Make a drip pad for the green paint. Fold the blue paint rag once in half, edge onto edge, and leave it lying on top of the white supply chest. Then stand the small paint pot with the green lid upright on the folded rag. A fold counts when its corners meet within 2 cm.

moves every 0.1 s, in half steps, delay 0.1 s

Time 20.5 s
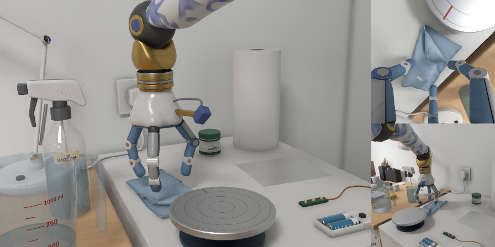C514 R488567418500600500410500456065t500454647i533519647m468519646e547479367

R511500490t500512500i490494500m510494500
R509502490t500512500i490494500m510494500
R511502490t500512500i496497500m504497500
R511502490t500512500i495497500m504497500
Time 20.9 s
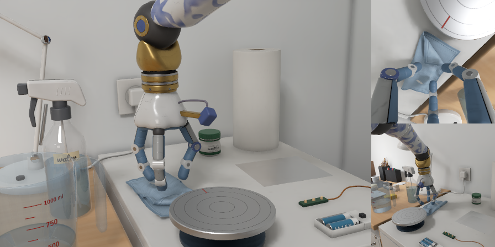C514 R491567416500600500410500456037t500471647i522513647m478512647e548475367

R511500490t500502499i496498499m504498499
R511500490t500504498i489494496m511494496
R511500490t500501500i499500500m501500500
R511500490t500506499i496498498m504498498
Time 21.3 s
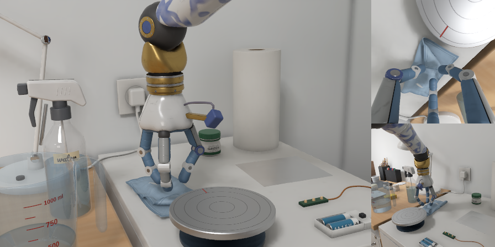C514 R492567414500600500410500456024t500476645i516509645m485509645e550472366

R511502490t500499501i504502502m496502502
R511502490t500499501i501500501m499500501
R511500490t500503499i495497498m505497498
R508500492t500502501i501501501m498501501
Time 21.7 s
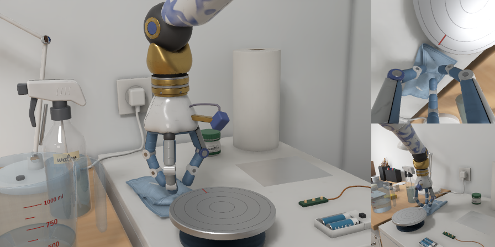C514 R495568412500600500410500456021t500478646i515509645m485508645e551469365

Rt500503499i497499499m502499499
Rt500499501i504503502m496503502
Ri503502501m497502501
hold
R500508500
